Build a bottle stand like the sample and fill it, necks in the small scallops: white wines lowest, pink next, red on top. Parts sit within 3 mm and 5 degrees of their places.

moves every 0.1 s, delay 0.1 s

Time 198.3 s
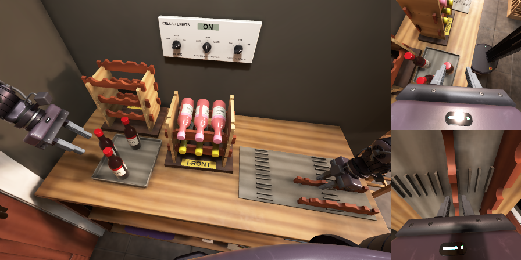C550 R626675324466594505484500401028e625555269 L418613329559581501502500400048e377537252 E488550

R500499499
hold
hold
hold
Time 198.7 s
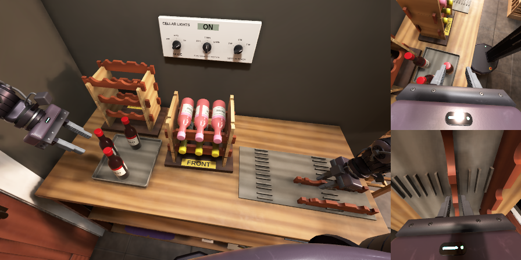C550 R626675324466594505484500401018e625555270 L418613329559581501502500400048e377537252 E488550

hold
hold
hold
R499489499501501500500
R498478500
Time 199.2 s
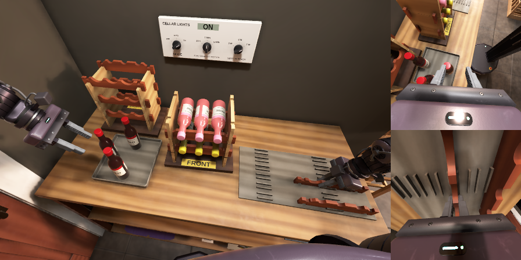C550 R626675324466594505484500401012e625555270 L418613329559581501502500400048e377537252 E488550

R493467502
R487460505
R479457510e503496488
R472458515500499500500
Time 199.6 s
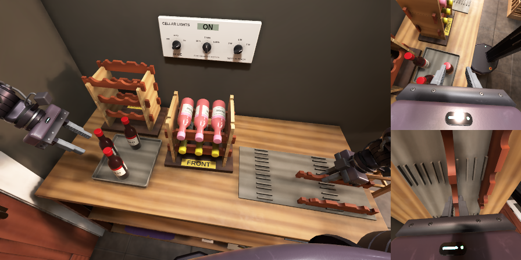C550 R623662326467594507483501402012e628555260 L418613329559581501502500400048e377537252 E488550

R467461517
R465462518
R465463518
R464464518501499500500
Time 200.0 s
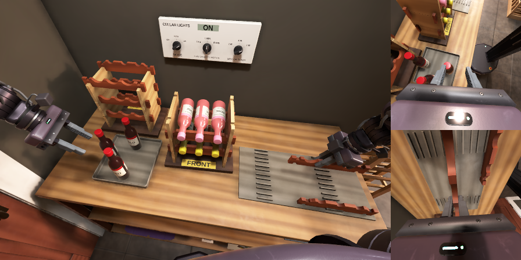C550 R612648332467594506483501401012e628554259 L418613329559581501502500400048e377537253 E488550

R463465518
R463465519
R463466519
R462467519
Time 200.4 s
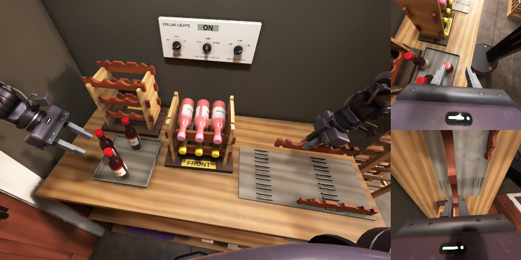C550 R596632341467594507484502401012e627552265 L418613329559581501502500400048e377537252 E488550

R462467519
R462467518501499500500
R461468518
R459470519
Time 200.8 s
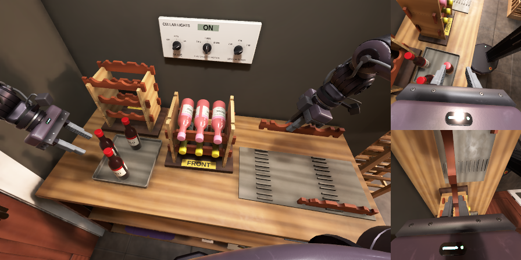C550 R578616351467594507485502401012e623548275 L418613329559581501502500400048e377537252 E488550

R457473519500499501500
R456477519e476477531
R454482519e472471530
R454486519500500500500e469474529
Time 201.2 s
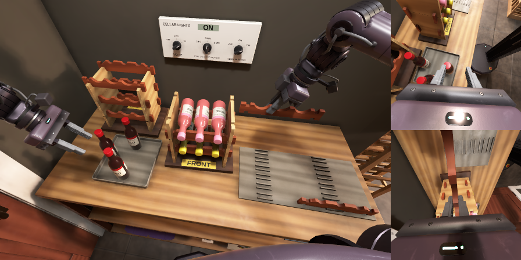C550 R559604360466594506486502401012e615540288 L418613329559581501502500400048e377537252 E488550

R452492518500499500500e466481530
R451496518
R451499518500499500500
R451501518
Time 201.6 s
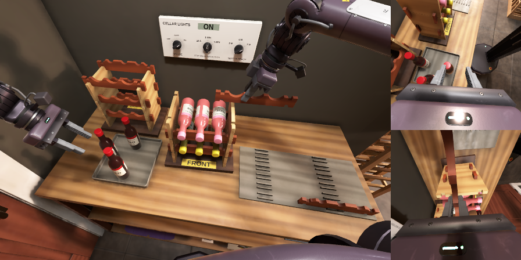C550 R538600369466594506487502401012e602531300 L418613329559581501502501400048e377537252 E488550

R451501518
R451502517500500500500
R452503517500499500500
R454505516500499501500
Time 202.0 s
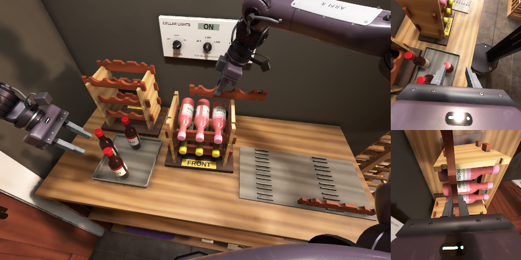C550 R516601377467594505488501401012e583530311 L418613329559581501502500400048e377537251 E488550

R464505512
R476505508500500500500
R490503503
hold
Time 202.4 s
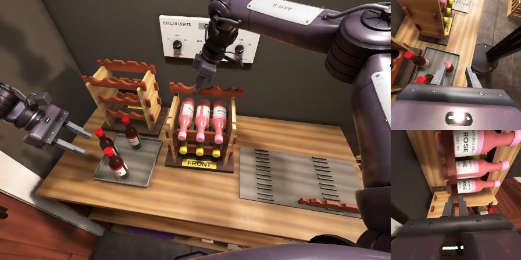C550 R500604383466594504489500401012e566532317 L418613329559581501502500400048e378537251 E488550

hold
hold
hold
hold
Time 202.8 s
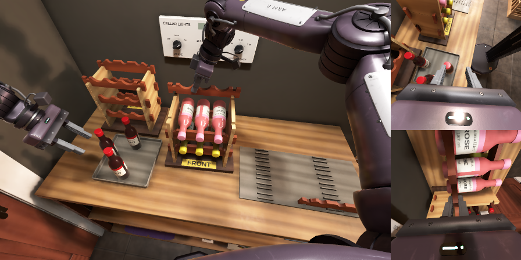C550 R499604384466594504489500401012e565532317 L418613329559581501502501400048e377537251 E488550

hold
hold
R503499498
R504499498
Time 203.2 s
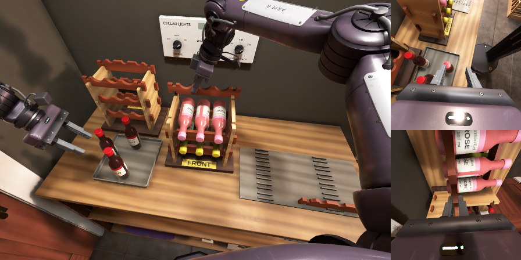C550 R499604383466594504489500401012e565532317 L418613329559581501502500400048e378537251 E488550

R504500498
hold
hold
R501499498
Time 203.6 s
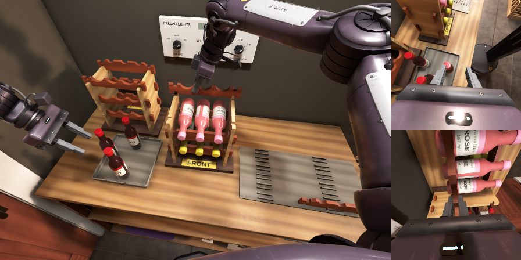C550 R500604383466594504489500401012e565532317 L418613329559581501502500400048e378537251 E488550

R501500498
R501503498
R501507498
R501509498
R501509498
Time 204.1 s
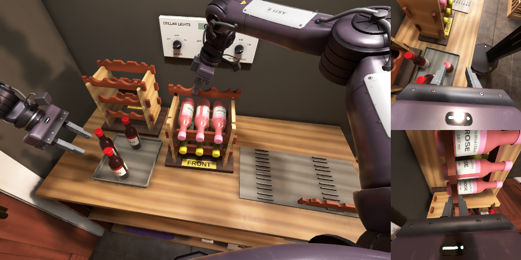C550 R500606383466594504489500401012e565533317 L418613329559581501502501400048e378537251 E488550

R501507498e495502501
R501506498
R501506498
R502507498
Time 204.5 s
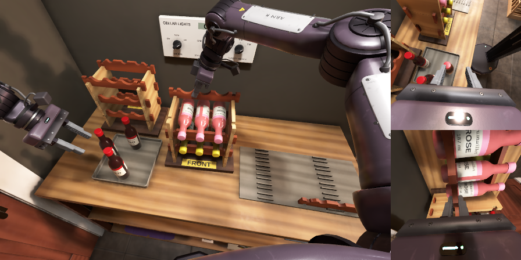C550 R500610383466594504489500401012e566534317 L418612329559581501502500400048e378537251 E488550

hold
hold
hold
R501500498500500500515
hold
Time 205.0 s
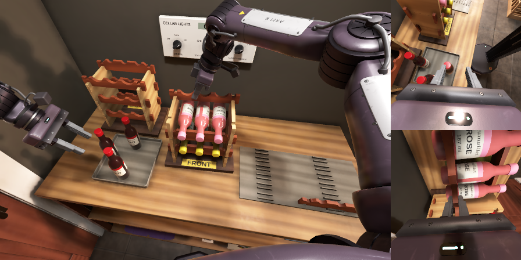C550 R500611383466594504489500401012e566535317 L418612329559581501502500400048e378537251 E488550

hold
hold
hold
hold
R501493499
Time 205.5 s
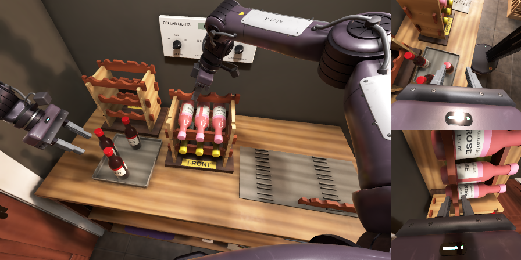C550 R500611383466594504489500401027e566535318 L418613329559581501502500400048e378537251 E488550

R501481499
R503475497
R508477494
R519485487
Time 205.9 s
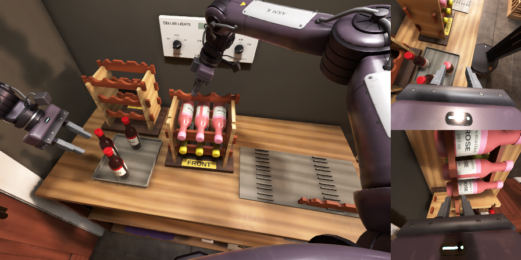C550 R500605383466594504489500401027e566532317 L418613329559581501502500400048e378537251 E488550

R532491480500500499500
R542497475
R547502472499501499500e543499484
R548507470499501498500
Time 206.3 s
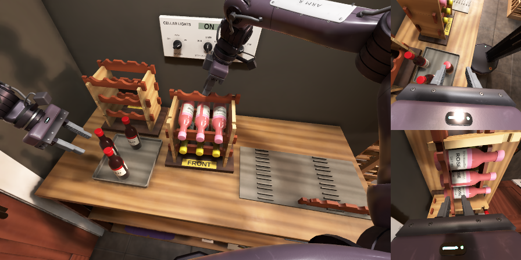C550 R512601376467594504489501401027e581530312 L418613329559581501502500400048e378537251 E488550

R546510471
R544513472499500498500
R544515472499500498500
R543518472500500498500
